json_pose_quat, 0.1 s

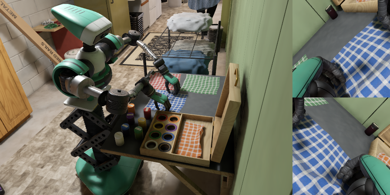R 441 53 15, 2 5 -100, 99 14 3, 32, tips 15 23 124, 21 71 125, 4 70 125, -13 71 122, -28 73 109. L 462 244 14, 2 -4 -100, -94 35 -3, 25, tips 15 -29 123, 21 -67 124, 4 -70 125, -13 -68 121, -28 -70 110. Base. Camera 725 -1030 837, -28 79 -55, 96 28 -8
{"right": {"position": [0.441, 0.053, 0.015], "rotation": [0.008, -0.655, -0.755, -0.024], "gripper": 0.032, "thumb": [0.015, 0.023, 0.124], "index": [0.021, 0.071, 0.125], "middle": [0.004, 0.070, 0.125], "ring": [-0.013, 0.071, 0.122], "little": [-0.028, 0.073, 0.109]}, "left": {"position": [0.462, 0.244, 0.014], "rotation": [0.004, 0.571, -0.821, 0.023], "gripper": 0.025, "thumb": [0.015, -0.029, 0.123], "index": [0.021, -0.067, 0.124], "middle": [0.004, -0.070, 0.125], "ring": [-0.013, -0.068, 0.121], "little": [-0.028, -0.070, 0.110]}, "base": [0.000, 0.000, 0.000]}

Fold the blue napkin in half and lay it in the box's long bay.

{"right": {"position": [0.441, 0.053, 0.012], "rotation": [0.007, -0.655, -0.755, -0.024], "gripper": 0.034, "thumb": [0.015, 0.022, 0.125], "ring": [-0.013, 0.072, 0.122], "little": [-0.027, 0.073, 0.109]}, "left": {"position": [0.465, 0.244, 0.012], "rotation": [0.002, 0.571, -0.821, 0.026], "gripper": 0.005, "thumb": [0.016, -0.043, 0.119], "index": [0.021, -0.060, 0.123], "middle": [0.004, -0.066, 0.124], "ring": [-0.013, -0.066, 0.121], "little": [-0.028, -0.068, 0.110]}}
